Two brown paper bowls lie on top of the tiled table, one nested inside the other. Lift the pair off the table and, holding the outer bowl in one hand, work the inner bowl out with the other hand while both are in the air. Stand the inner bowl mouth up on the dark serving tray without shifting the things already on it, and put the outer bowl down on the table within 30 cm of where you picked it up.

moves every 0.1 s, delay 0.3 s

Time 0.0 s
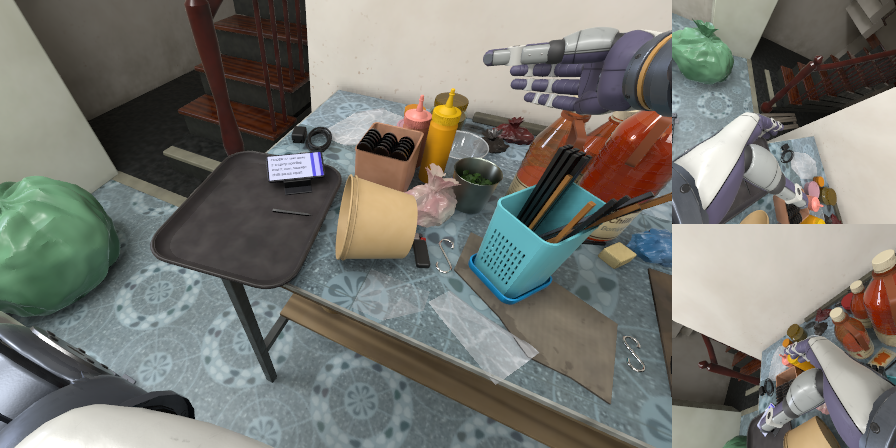C546 R552534350424524560565528571096t515488623i521606624m504606625r487607622l472604602e618572262 L451504360568536563573459445096t515512623i521394624m504394625r487393622l472396602e380534299

hold
R500499500 L500499500
R500495500e500495500 L500495500e500495500
R500490500e500490500 L500490500e500490500
R500485500e500485500 L500485500e500485500
R500482500e500482500 L500482500e500482500
R500478500e500478501 L500478500e500478500
R500474500e500476502 L500474500e501475499
R500477500e500478501 L500477500e501477499
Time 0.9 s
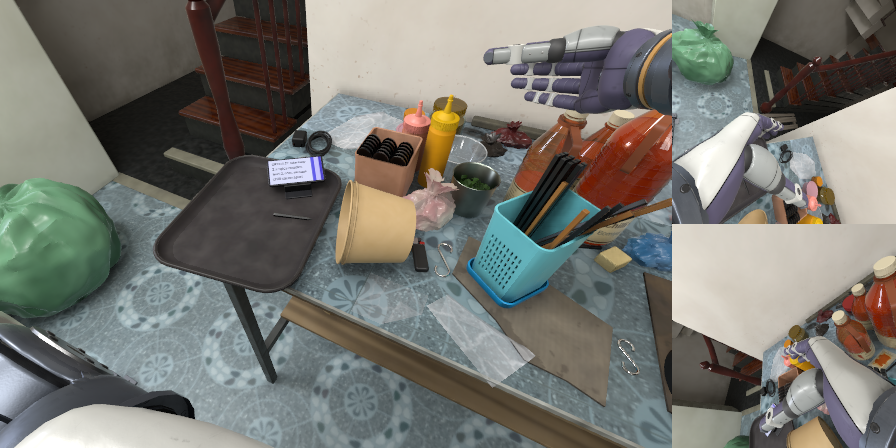C546 R552534350424524560565528571096t515488623i521606624m504606625r487607622l472604602e618571262 L451504360568536563573459445096t515512623i521394624m504394625r487393622l472396602e380532299

R500481500e500481500 L500481499e500481500
R500482500e500481500 L500481500e500481500
R500481500e500481500 L500481500e500481500
R500482500e500482500 L500482500e500482500
R500482500e500482500 L500483500e500483500
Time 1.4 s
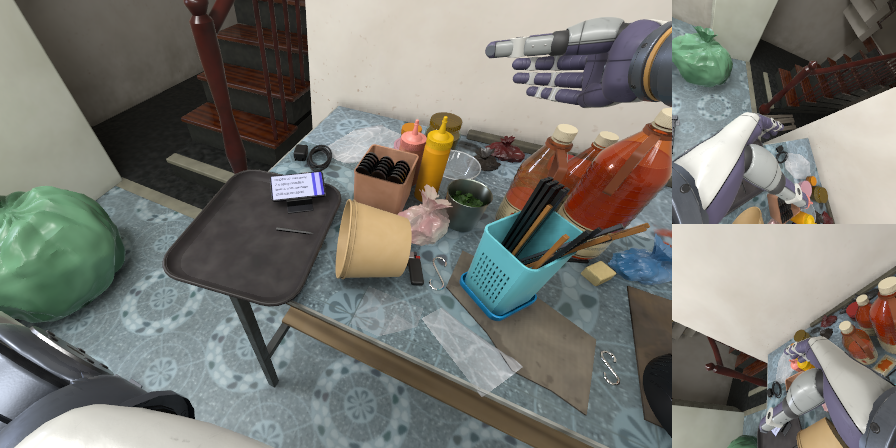C546 R552532350424524560565528571096t515488623i521606624m504606625r487607622l472604602e618570263 L451502360568536563573459445096t515512623i521394624m504394625r487393622l472396602e380531299

R500484500e500484499 L500484500e500484500
R500483500e500483499 L500483500e500483500
R500482500e500482500 L500482500e500482500
R500481500e500482500 L500482500e500482500
R500482500e500482500 L500482500e500482500
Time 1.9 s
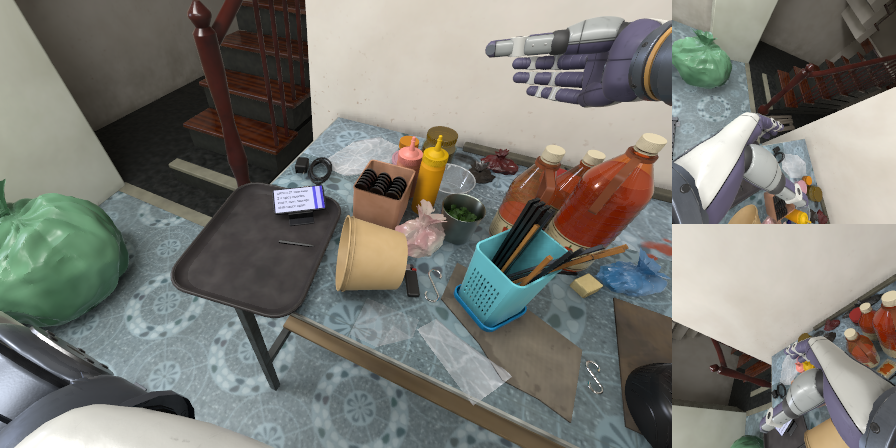C546 R552532350424524560565528571096t515488623i521606624m504606625r487607622l472604602e618570263 L451502360568536563573459445096t515512623i521394624m504394625r487393622l472396602e380531299

R500482500e500482500 L500481500e500482500
R500484500e500483499 L500483500e500483500
R500482500e500482500 L500482500e500482500
R500481500e500482500 L500482500e500482500
R500480500e500481500 L500481500e500481500
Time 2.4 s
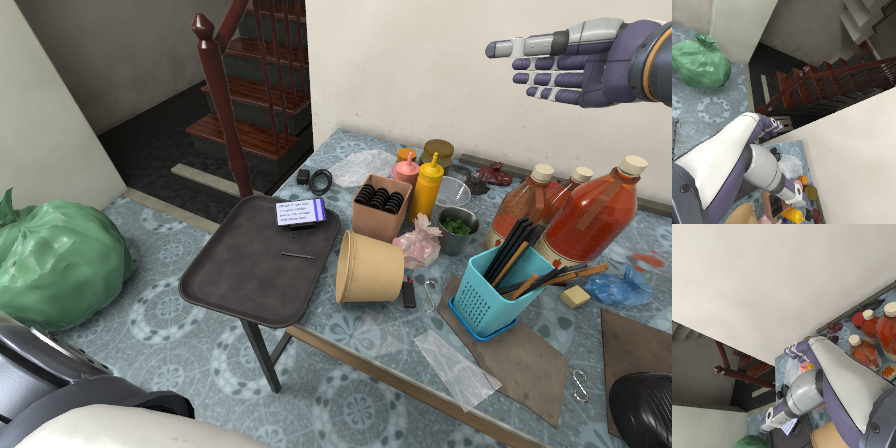C546 R552532350424524560565528571096t515488623i521606624m504606625r487607622l472604602e618570263 L451502360568536563573459445096t515512623i521394624m504394625r487393622l472396602e380531299

R500480500e500480500 L500480500e500480500
R500481500e500481500 L500481500e500481500
R500482500e500482499 L500482500e500482500
R500481500e500481499 L500481500e500481500
R500480500e500480500 L500480500e500480500
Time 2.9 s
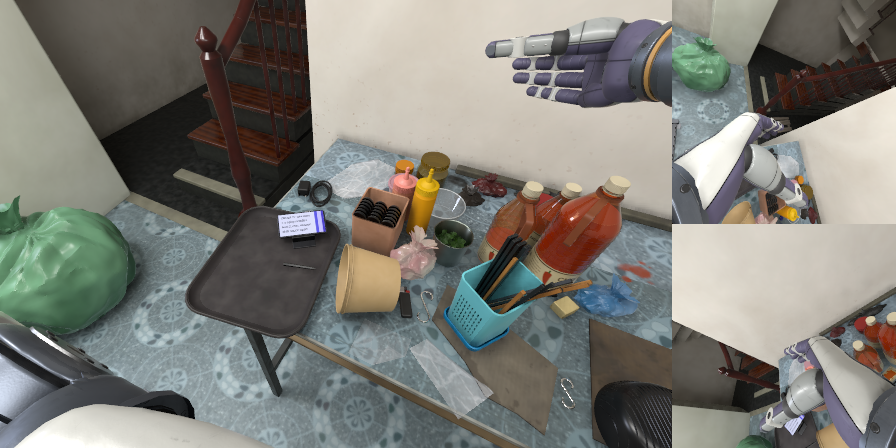C546 R552532350424524560565528571096t515488623i521606624m504606625r487607622l472604602e618570263 L451502360568536563573459445096t515512623i521394624m504394625r487393622l472396602e380531299

R500481500e500481500 L500481500e500481500
R500482500e500482499 L500482500e500482501
R500486500e500484498 L500486500e499485501
R500491500e501489498 L500491500e499490501
R500496500 L500496500
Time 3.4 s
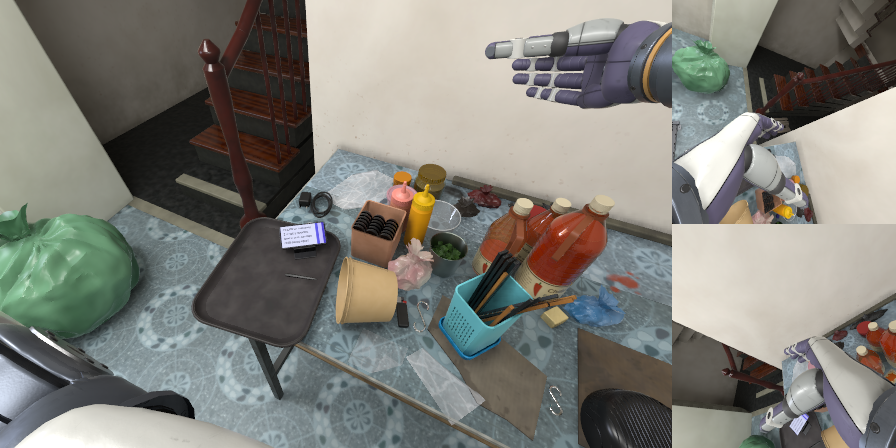C546 R552533350424524560565528571096t515488623i521606624m504606625r487607622l472604602e618570263 L451503360568536563573459445096t515512623i521394624m504394625r487393622l472396602e380531299

hold
hold
hold
L500499500
hold
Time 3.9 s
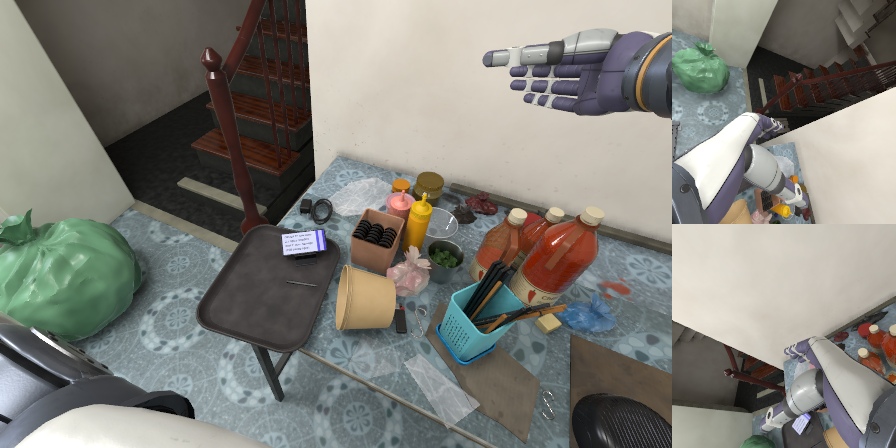C546 R552534350424524560565528571096t515488623i521606624m504606625r487607622l472604602e618572262 L451504360568536563573459445096t515512623i521394624m504394625r487393622l472396602e380534299

R499500499500500501500
R495501499499498503500
R489502498498496508500e500502499
R483504496497495513500e502500497
R477505492495493517500e503501496
R472506489492491522500e502504496
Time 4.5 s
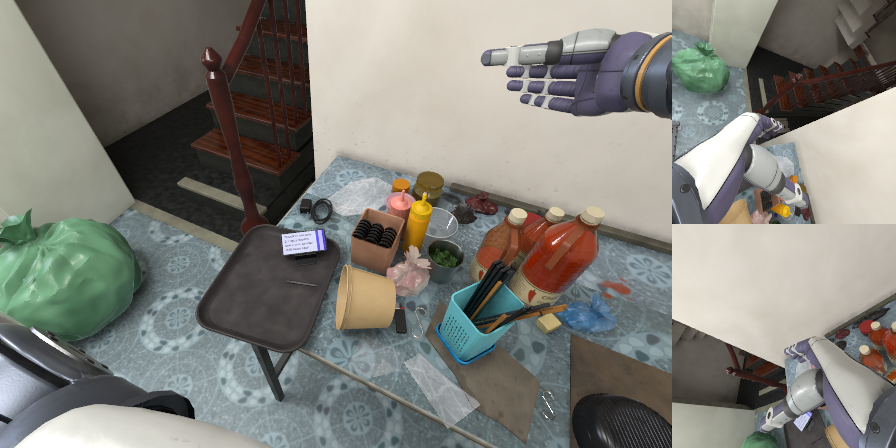C546 R550535349421520558561532572096t515488623i521606624m504606625r487607622l472604602e618573262 L451504360568536563573459445096t515512623i521394624m504394625r487393622l472396602e380534299

R469506487489490527500e503504495
R467506484486490531500e504503494
R467505480482489535500e503505494
R468504478477488539500e503506493
R471503478472488542500e504505492
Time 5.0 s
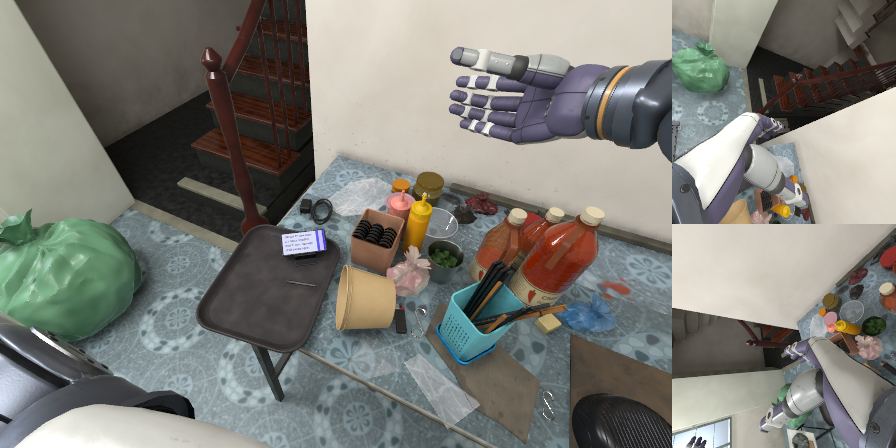C546 R534537343410490543527565571096t515488623i521606624m504606625r487607622l472604602e619574260 L451504360568536563573459445096t515512623i521394624m504394625r487393622l472396602e380534299

R475502478466489545500e505505491
R481502480461489546500e504507491
R486502483457489548500e503508491
R492504487453490549500e503508490
R497508492449491549500e503508490
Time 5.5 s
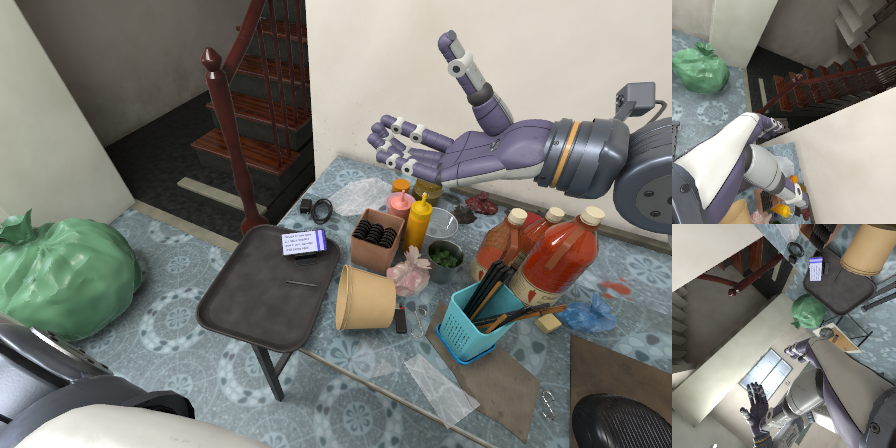C546 R520536331430446546451584522096t515488623i521606624m504606625r487607622l472604602e621577255 L451504360568536563573459445096t515512623i521394624m504394625r487393622l472396602e380534299

R502512498447492548500e503508490
R505517502446493548500
R509523505446495548500
R510528507447497546500e502509490
R512534508449499544500e502507491
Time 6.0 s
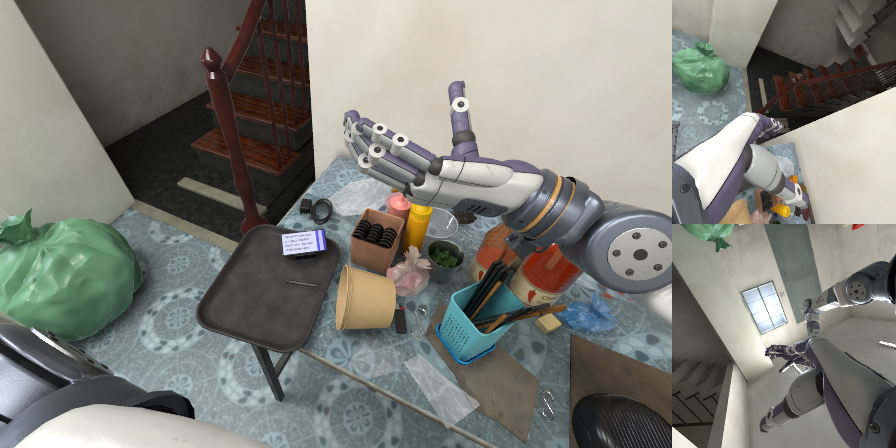C546 R521543330467465588406498465096t515488623i521606624m504606625r487607622l472604602e623581250 L451504360568536563573459445096t515512623i521394624m504394625r487393622l472396602e380534299

R513539507451501542500e503506490
R513543505454503540500e503505490
R512544502457506537500e503503492
R512544500461508533500e502503493
R511542497466509528500e502502493
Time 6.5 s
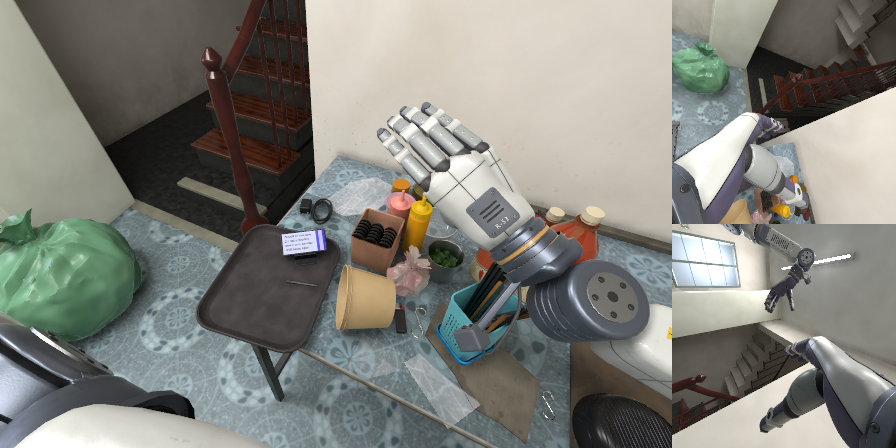C546 R527564333469530590448415511096t515488623i521606624m504606625r487607622l472604602e624585245 L451504360568536563573459445096t515512623i521394624m504394625r487393622l472396602e380534299

R509539495470509524500e502502494
R508534494475509520500e503501495
R507528494480508515500e502501496
R506522495484506511500e501500497
R503515496489504507500e501500498
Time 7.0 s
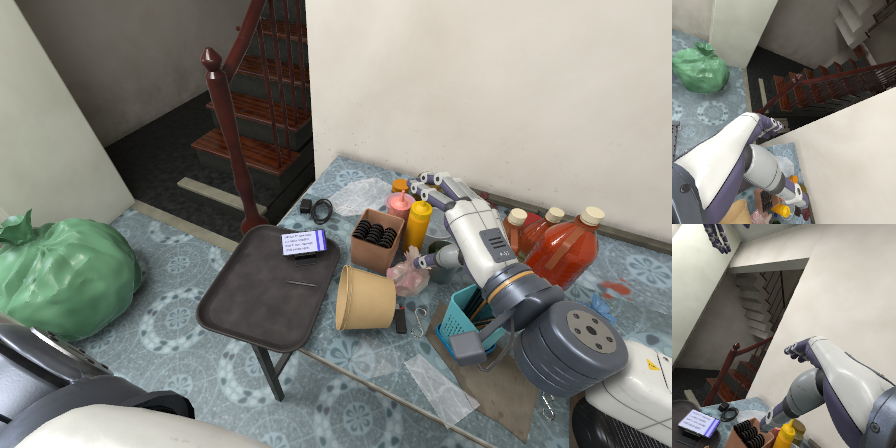C546 R532587331457561567500426567096t515488623i521606624m504606625r487607622l472604602e625587241 L451504360568536563573459445096t515512623i521394624m504394625r487393622l472396602e380534299

R502508497495502504500
R500502499499501501500
hold
hold
hold
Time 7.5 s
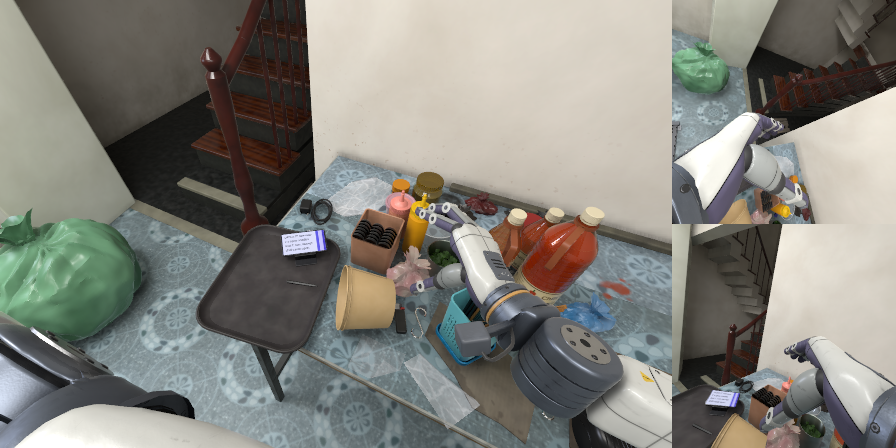C546 R534595328453566559514439578096t515488623i521606624m504606625r487607622l472604602e625588239 L451505360568536563573459445096t515512623i521394624m504394625r487393622l472396602e380534299

Ri500501500
Rt500496498i500506497m500503498r500501500
Rt497487494i500514492m500510494r500506497l500503498
Rt500481489i500521486m500516490r500511494l500507495
Rt501481486i500521484m500517488r500519487l498515488
Rt501488489m500510492r500514489l498516486
Rm500509493
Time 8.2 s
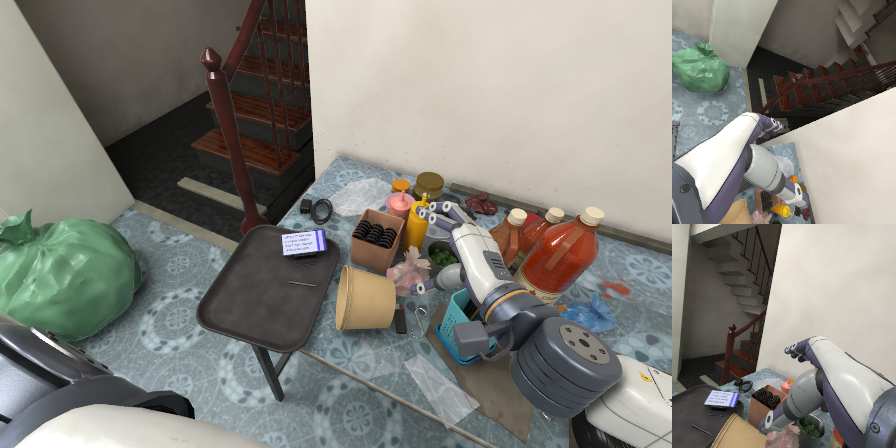C546 R534595329453566559513439578096t514480620i521612621m504613622r487610620l472605602e625588240 L451505360568536563573459445096t515512623i521394624m504394625r487393622l472396602e380534299

Rt500498497r500507494
Rm500504497r500505496l499504495
hold
Lr500504501
Li501500500m501500500r500524499l501512505
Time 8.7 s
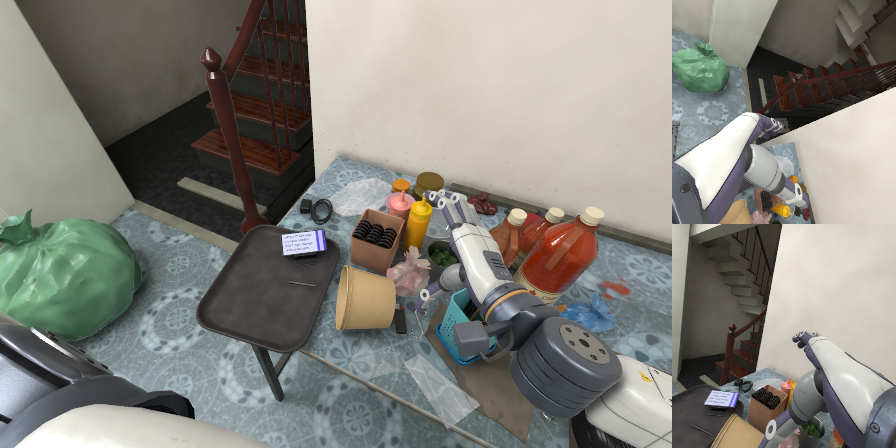C546 R534595329453566559513439578096t515464607i521630607m504630609r487629606l470622587e625588240 L451504360568536563573459445096t515512623i521394624m504394625r487393622l472396602e380534299

Li502500500m502500500r501558481l505543504
Li502500500r502559455l507563480
Lr503538450l505550456
Ll503522458
Lr501501489
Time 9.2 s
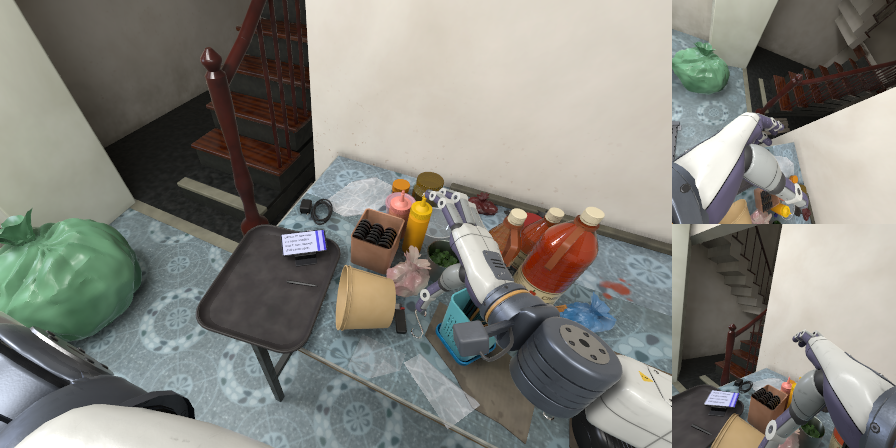C546 R534595329453566559513439578096t515464606i521630607m504631608r487631605l469624585e625588240 L451505360568536563573459445096t515512623i522395624m505394625r488438613l475426609e380534299

Lr500500497l500498493
R500504500 L501503500501501501500t500492501i500511501m500508500r500499496l500499496
R499515502 L502511502503505502500t500488501i500515501m500512500l500499497
R497528503e494515496 L503521503505509503500t500487501i501513500m500512500
R495539505 L504529505507512505500t500488500i501511500m500512500
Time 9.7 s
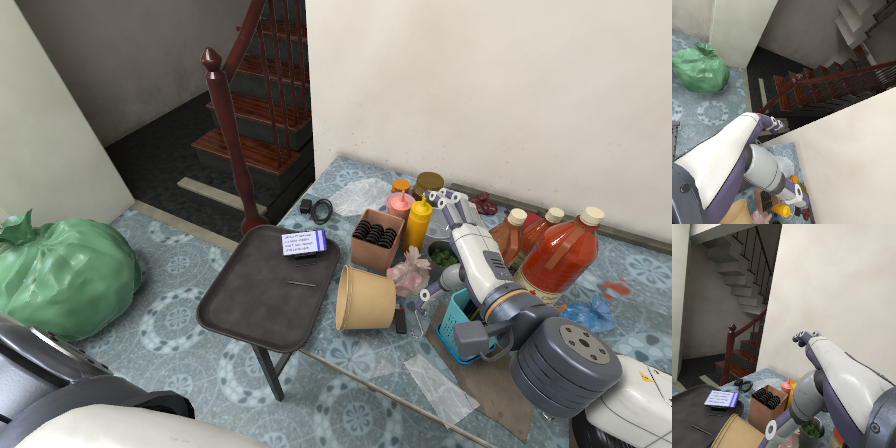C546 R534595329453566559513439578096t515464606i521630607m504631608r487631605l469624585e625588239 L451505360568536563573459445096t515512623i523395624m506394625r490461570l479461562e379534299

R495544506 L505533506508514506500t500487500i500512500m500512500
R496547505 L507534505508515506500t500487500i500512500m500512500
R496546505e485525491 L507534504508515506500t500488500i500512500m500512500
R496546505499500500500e485523493 L507534504508515507500t500489500i500505500m500512500
R495543505e483523493 L507534505508515506500t500492500i500505500m500505500
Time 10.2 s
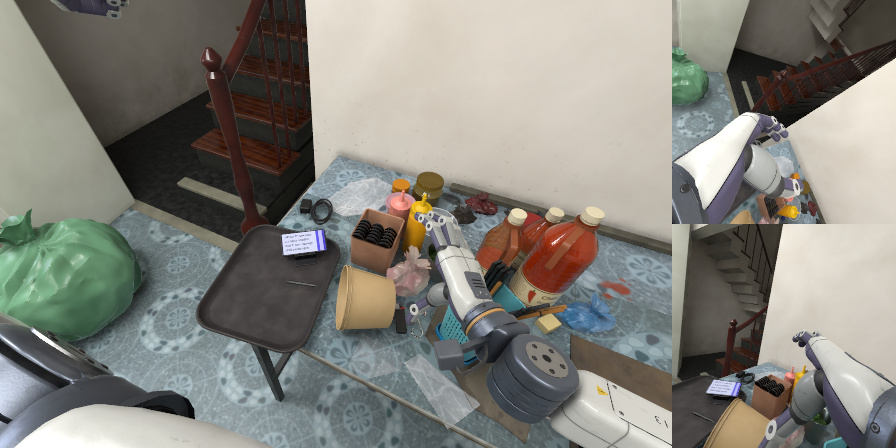C546 R532613331453566559513439578096t515464606i521630607m504631608r487631605l469624585e619601235 L453518362577536553563472427061t515491624i524418625m506414625r490460566l479461560e379558302

R495541506e482523492 L506533506508515506500t500498500i500503500m500505500
R495537505e482521493 L505530505508513506500i500501500m500501500
R497530504e485517494 L504523504506510504500t501491498i499505499m500506498r500500498l500500499
R498521503e488512496 L504516502504507503500t500499500i500501500m500501500r500500499l501500500
R499511502e494506498 L502508501t500490498i500506499m500505499r500500498l500500499
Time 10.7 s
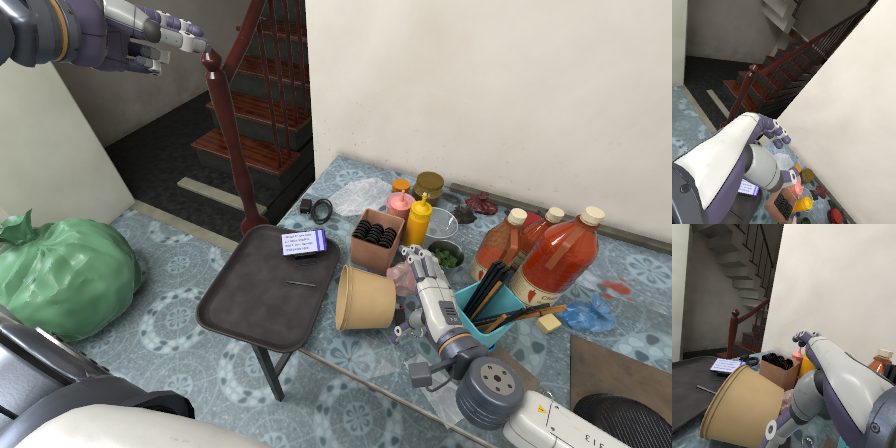C546 R529637334453566558513440579096t515464606i521630607m504631608r487631605l469624585e610613231 L457536364585539535542491410037t515479624i524428625m506427625r490460566l479461560e384585299

Re498501499 Lt499503501i500498501m501499501r500500501l500500501
L500500500500500500500
Lt500505501
R498502501t500505505i500491507m500491507r500491507l502492508 Li500499500m500499500
R493510504500501501500t500512510i500488510m500487510r500488510l502489511
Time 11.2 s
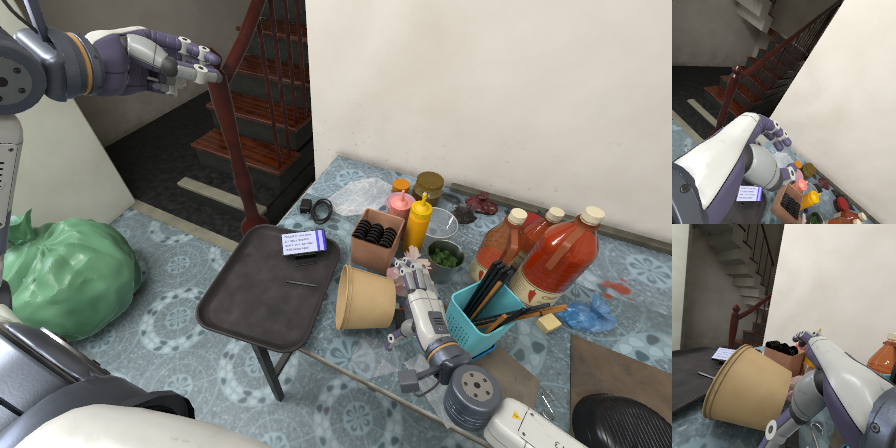C546 R528645335453566559513440579096t515464606i521630607m504631608r487631605l469624585e606616230 L459542365586540530534497406029t515474624i523431625m506431625r490460565l479461560e386591297

R488518508i500488510m500488510r500488510l502488511 Ll500500499
R486519511501501501500t500509506i500488508m500488508r500488508l500495504e479514506
R488517513t500506503i500494504m500495503r500494504l500497502e481511508
R490514512t500504502i500494503m500494503r500495503e483509507
R492511509t500504503i500497502l499501499
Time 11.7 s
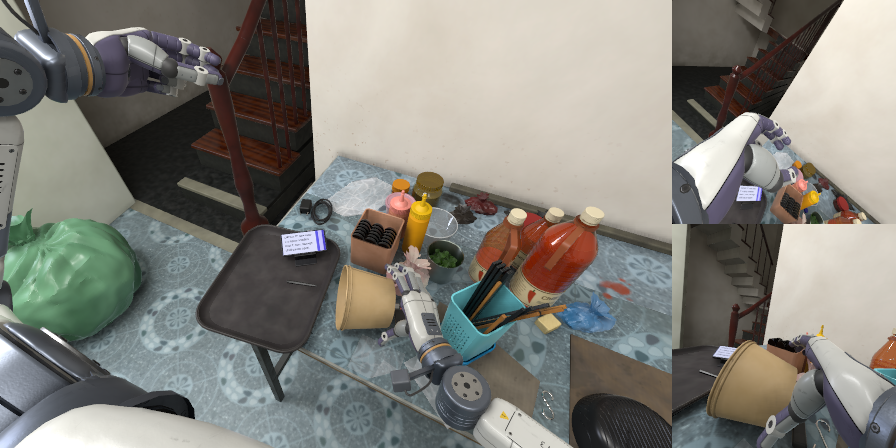C546 R525650337453566559515440578096t515474615i521618617m504618619r487619615l472609599e599621232 L459542364586540530534497406034t515478624i523429626m507429625r490460566l478461560e386590297

R496506504t500504503r500498501
R499501501t500502501i500496502r500494503l499499501
Rt500513503i500487504m500494501
Rt501521504i500483504m500492501
Rt501513503i500488504m500495501
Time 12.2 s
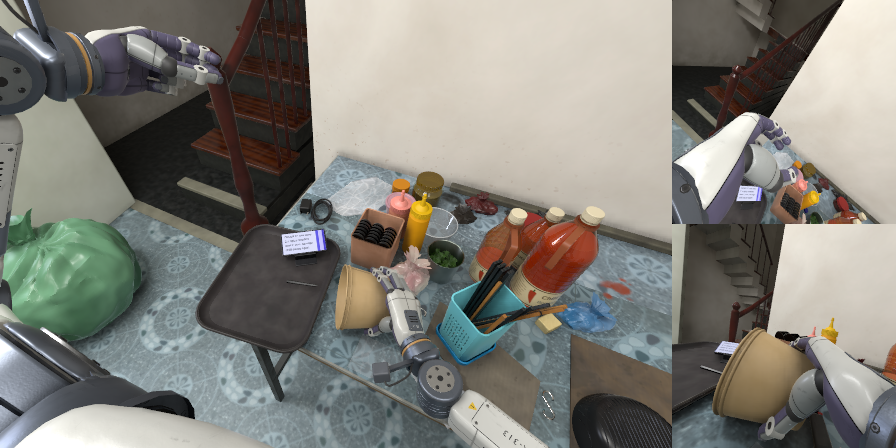C546 R521655342453565560515439578096t515481620i521613621m504611623r487612619l472605602e594624234 L459542364586540530534497406034t515478624i523429626m507429625r490460566l478461559e386590297

Rt499507502i500489505m500493503r500498501l500497502
Rt498505501m500493503r500497501
Rt498503500i499489504m500494502r500498501
Rt496515504i501506497m500490501r500494500
Rt496521505m500484502r500485503
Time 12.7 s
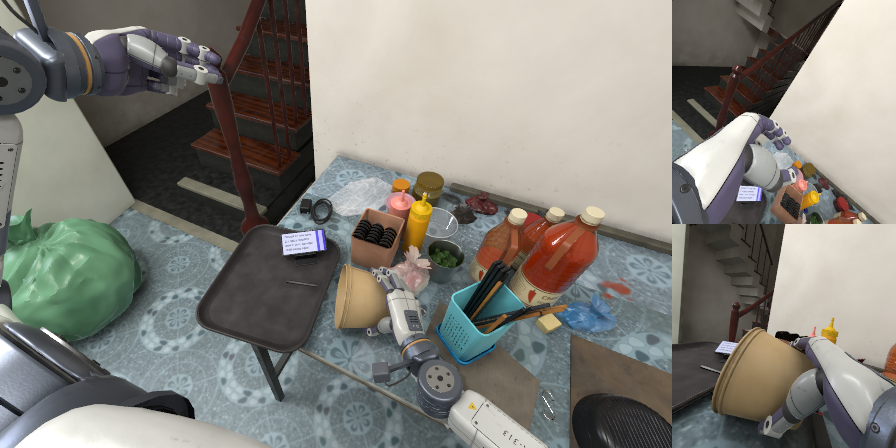C546 R521655342453565560515439578096t516484621i521612621m504609624r487607622l472603603e594623234 L459542364586540530534497406034t515478624i523429626m507429625r490460566l478461559e386590297

Rt497521505m499484501r498484503
Ri501506497m498487503r494483502
Rt496518504i500502499r495483502
Ri499500500m501486503
Rt493516503m503486502r500484502
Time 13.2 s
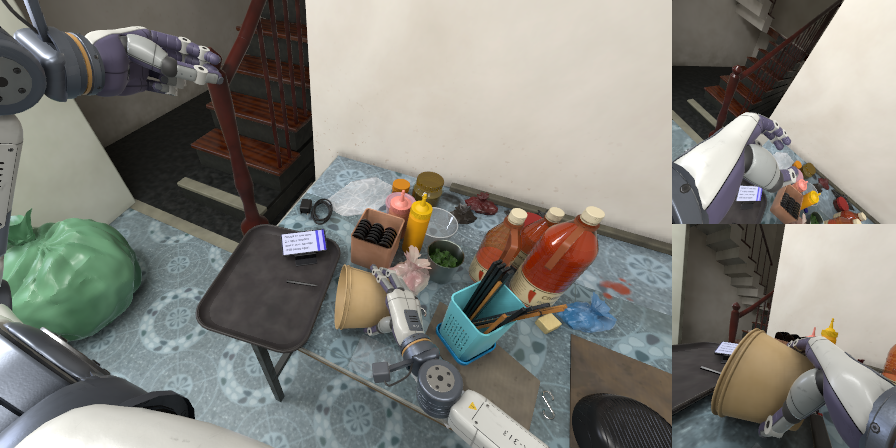C546 R521655342453565560515439578096t516484621i522618619m502607625r485604622l472601604e594623234 L459542365586540530534497406034t515478624i523429626m507429625r490460566l478461559e386590297

Rr501485502
Rt492517503
hold
hold
R500492500 L502508502502504501500
R500482501 L504518503504508503500
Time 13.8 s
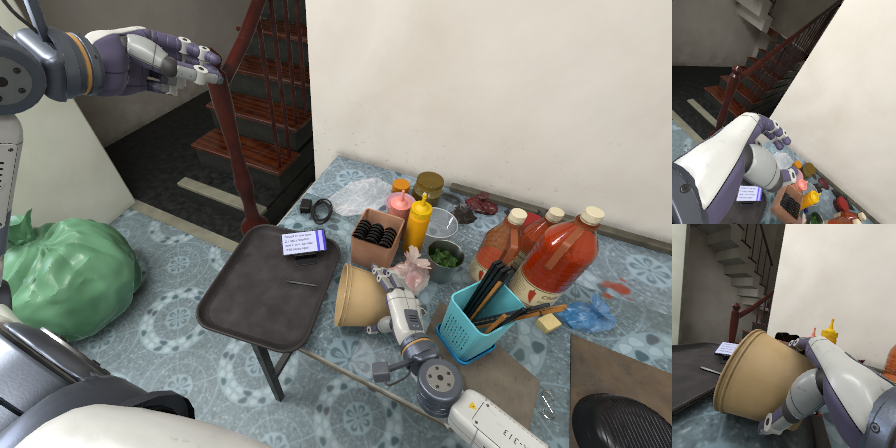C546 R521655342453565560515439578096t516485622i522618618m500607626r482603622l471601604e594623234 L459542365586540530534497406034t515478624i523429626m507429625r490460566l478461559e386590297

R500473502 L505525505506511505500e507523487
R498470501499500501500 L506528505508513505500e507522485
R495467502498499504500 L507531504508514505500e508521485
R492468504496497506500 L507532504508514506500e509519487
R490470506495496509500 L507532505508514506500
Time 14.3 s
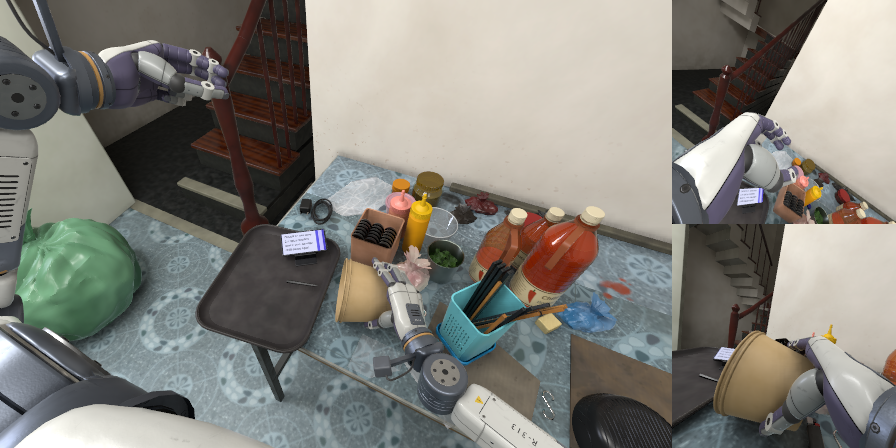C546 R521646342453565560515439578096t514484621i522618618m500607626r482603622l471601604e599619238 L460550366588543522522505402034t515478624i523429626m507429625r490460566l478461559e389599292

R488472507494496511500 L508533506508514506500
R486473507493496512500e504484521 L514535505508514506500
R486474507493496512500e504482522 L520538503507513506500
R486474508494495512500 L525539503506511505500
R486474507494495511500 L528537502506509504500
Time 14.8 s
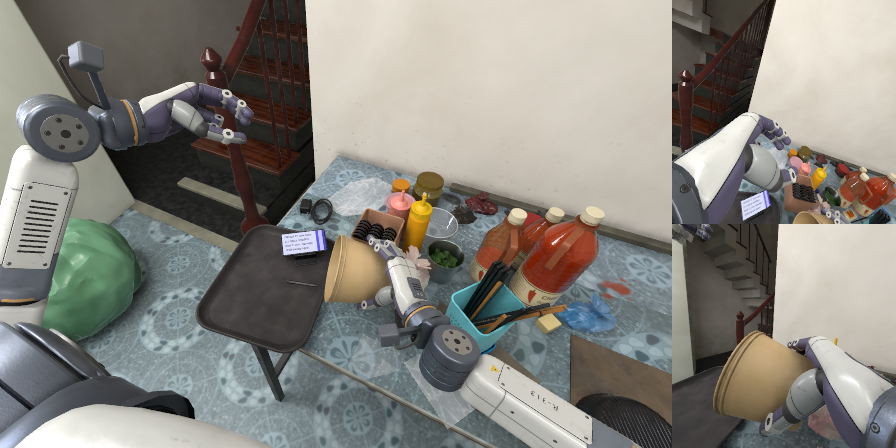C546 R515630345440562551520449584096t514484621i522618618m500607626r482603622l471601604e603610248 L465568368586550505494521402034t515478624i523429626m507429625r490460566l478461559e393607287

R488477506494496510500 L530533500504507503500
R489479506495497509500 L530528499502504502500
R492483505496498508500i500499500 L526521499
R494488503497498506500 L519514499501500500500
R497494501 L511507499
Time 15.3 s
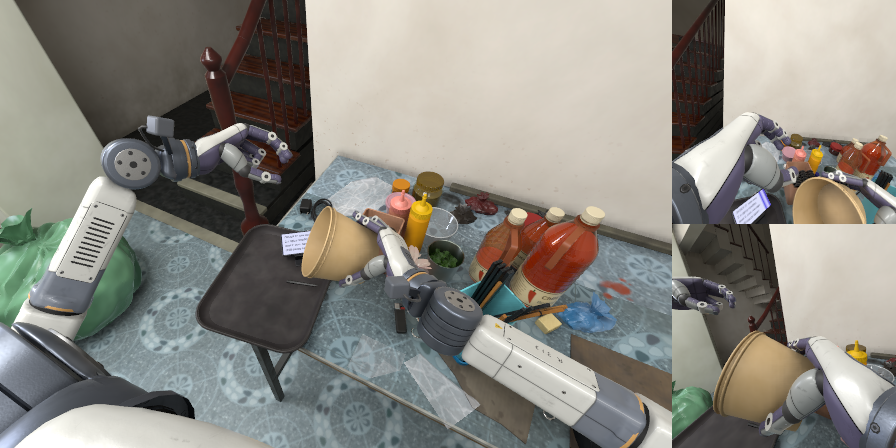C546 R507616348425553539522464591096t514484621i522618618m500607626r482603622l471601604e603603257 L479588368582557495475529408034t515478624i523429626m507429625r490460566l478461559e399613287

R499498501
L500500500
hold
L501502500499500499500t500495500i500506500m500505500
L505510499499500496500
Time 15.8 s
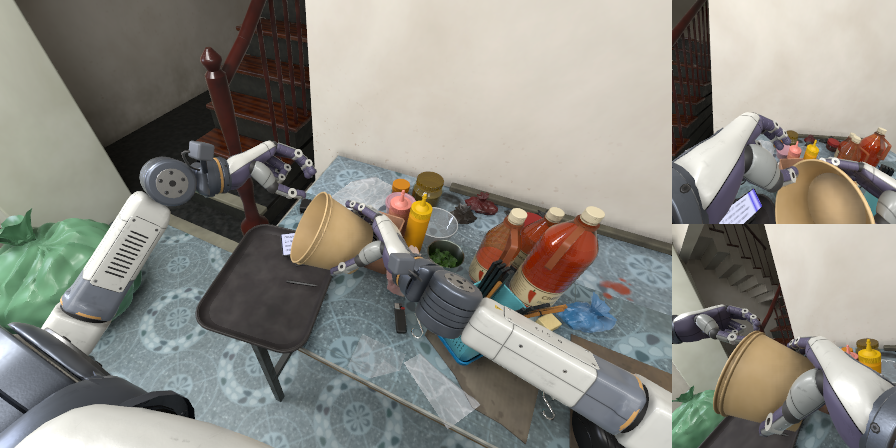C546 R505612349420549535522469592096t514484621i522617618m500607626r482603622l471601604e603601259 L486593368582557496474530408034t515478624i523429626m507429625r490460566l478461559e402615287

L510518498499501494500t500495500i500506500m500505500
L514518498499501495500t500496500i500506500m500505500
L515513499t500496500i500506500m500505500
L509507500t500496500i500506500m500505500
L503501501t500496500i500506500m500505500
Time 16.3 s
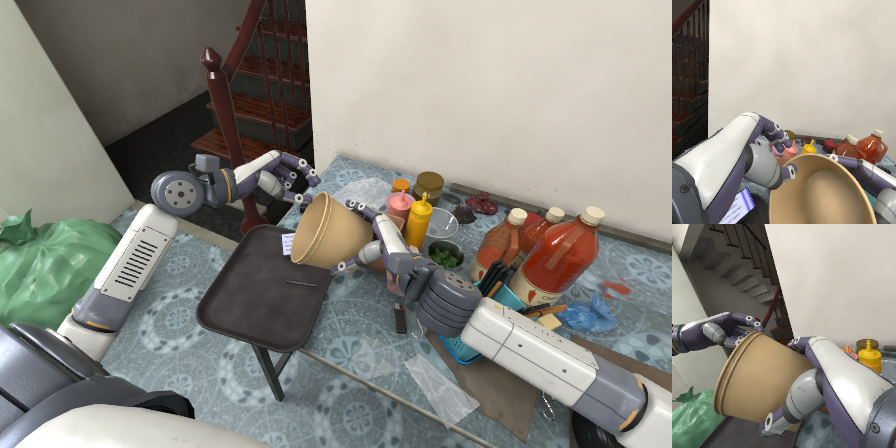C546 R505612349420549536522469592096t514484621i522617618m500607626r482603622l471601604e603601259 L490599367586551494475530408022t515472624i523436626m507435625r490460566l478461559e406619284

Lt500496500i500506500m500505500
L500500501t500496500i500507499m500505500
L500500501t500496500i500506499m500505500
Lt500495500m500505500
L500499501t500499500i500501500m500503500
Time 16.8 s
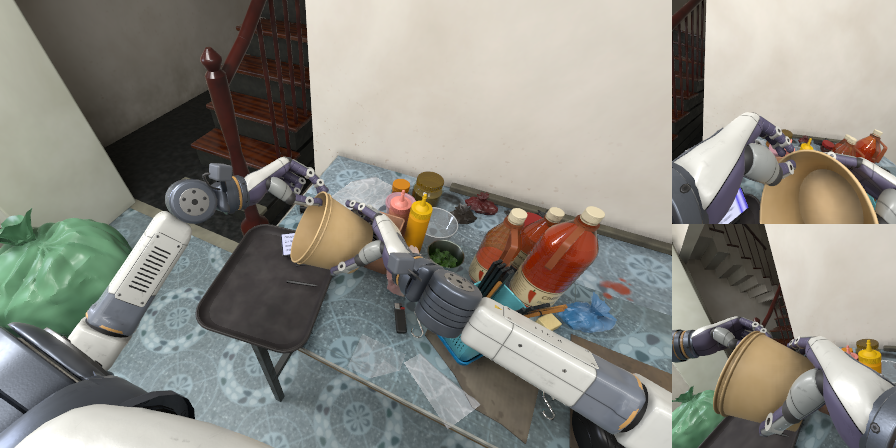C546 R505612349420549536522469592096t514484621i522617618m500607626r482603622l471601604e603601259 L493601367586551494476530408007t515466624i524445626m507443625r490460566l478461559e407620284

Lt500494498i499502499m500502499r500500499
L500500500t501485494i498506497m499505496r500500497l501500498
Lt502476490i497510495m499508494
R500500499 Lm499508495r500500497l501499497
Lt502478491i498510496r500500497
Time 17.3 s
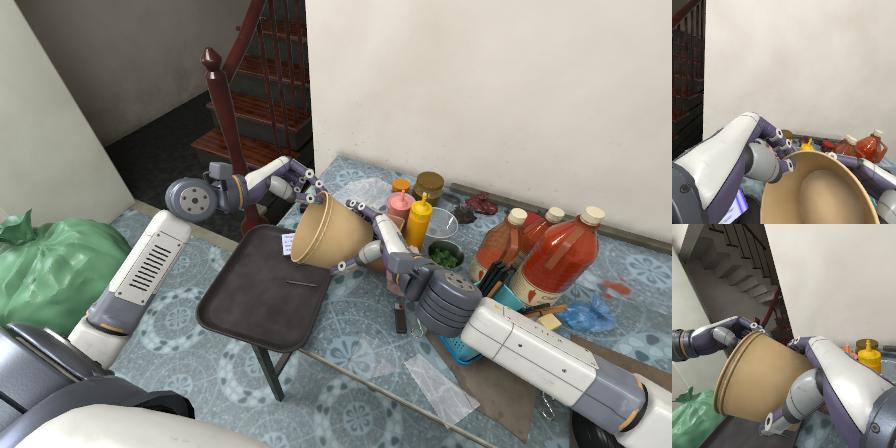C546 R505612349420549536522469592096t515484622i522617618m500607626r482603622l471601604e603601259 L493600368586551494475530408000t515464624i523449625m506448624r490460565l479461559e407620285

Lr500500497l500500498
Lr500500497l500500498
Lr500500497l500500498
hold
Lr500499497l500499498
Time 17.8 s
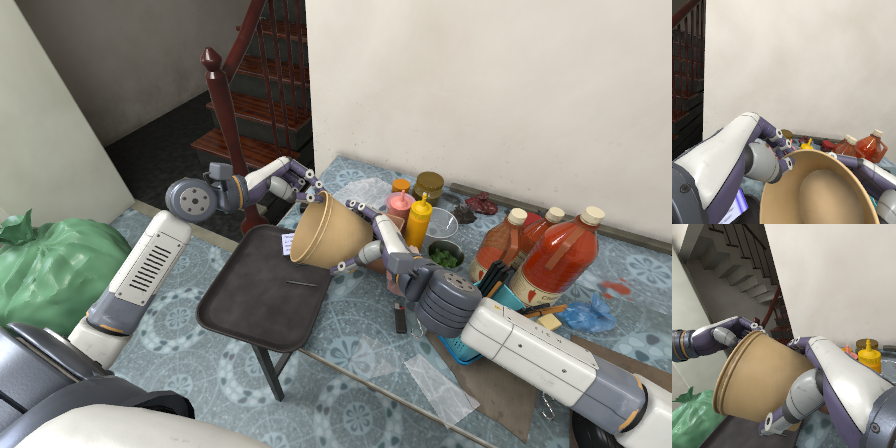C546 R505612349420549536522469592096t515484621i522617618m500608626r482604622l471601604e603601259 L493600368586551494476530408000t515462624i523450625m506449623r490460561l479460555e407620285

hold
L500500500499500500500
L499499501498503501500i497511495r499499499l500499498
L499499501496507503500
L497499501495509504500
L496498501495509504500m500507497r500498499
L495497501495509504500
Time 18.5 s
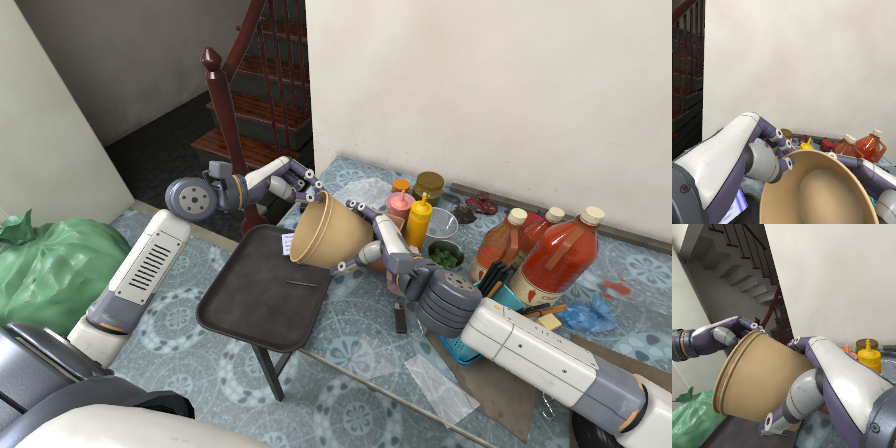C546 R505612349420549536522469592096t515484622i522617618m500608626r482604622l471601604e603601259 L493600368585552490472527408000t515462624i522450625m506449623r490459557l478458551e406618288

L494496501496508504500
L492494501498505503500
L490493501
L488492502
L486491502500500500500t501479491m498509494
